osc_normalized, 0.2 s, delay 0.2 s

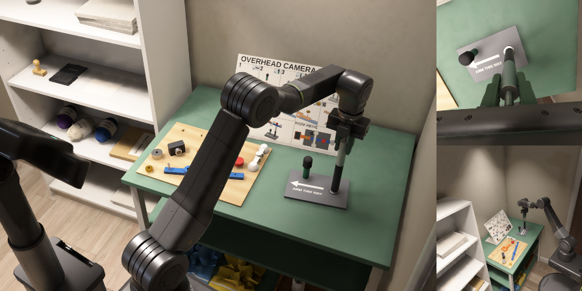R 692 -205 203, 0 0 -100, 1 -100 0, 24. Camera -343 -483 1143, 60 43 -67, 56 -83 -3

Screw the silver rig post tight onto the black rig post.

[0.000, -0.002, 0.000, 0.002, -0.011, 0.316, 0.35]
